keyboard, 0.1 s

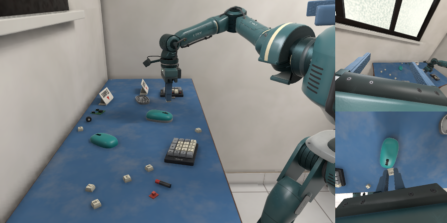R 1 350 992, -3 100 -1, -16 1 99, 16. L 197 13 365, -93 7 36, 36 -3 93, 110. Base. Camera 444, 0 38 92, 100 0 0

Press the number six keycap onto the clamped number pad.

R> d1 w22 q6 x1
